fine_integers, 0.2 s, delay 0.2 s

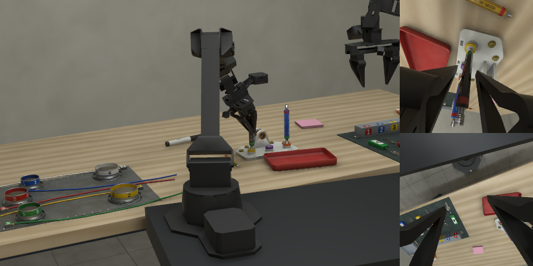R 286 -41 255, -3 -1 -100, -3 100 -1, 66. L 529 222 91, 4 -43 -90, 99 11 -1, 30. Camera -1266 807 638, 93 -22 -28, -25 -97 -4
28569,-4054,25509,503,-31110,152,6600,52880,22156,9093,18533,20708,-4358,2967

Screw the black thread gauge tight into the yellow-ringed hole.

28584,-4061,25502,504,-31110,154,6600,53118,22296,8822,17489,21539,-4274,2946
